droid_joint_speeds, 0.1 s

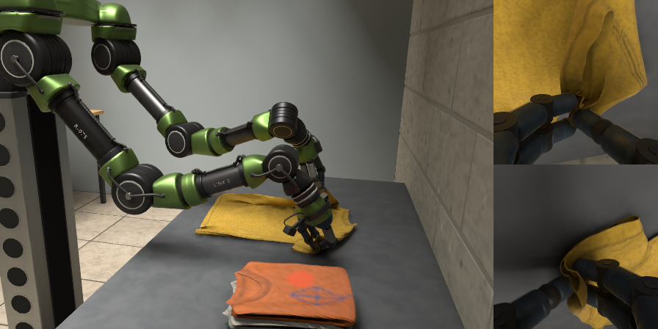R joints 4 33 77 -2 -71 -132, 747 -210 830, 19 44 -88, -75 64 16, 0, tips 0 -6 143, 12 6 145, -12 6 146. L joints -25 44 68 -47 -90 -91, 757 20 897, 37 -3 -93, 39 91 13, 0, tips 0 6 143, 12 -8 146, -12 -6 145. Torso joints 508. Base. Camera 677 -1136 1268, -11 96 -26, 99 12 1

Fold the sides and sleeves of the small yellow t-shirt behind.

[0.00, 0.00, 0.00, 0.00, 0.00, 0.00, 1.00, 0.000, 0.000, 0.000, 0.000, 0.000, 0.000, 0.000, 0.000, 0.000, -0.13, 0.13, -0.41, -0.06, 0.02, 0.40, 1.00, 0.000, 0.000, 0.000, 0.000, 0.000, 0.000, 0.000, 0.000, 0.000, 0.000, 0.000, 0.000, 0.00]
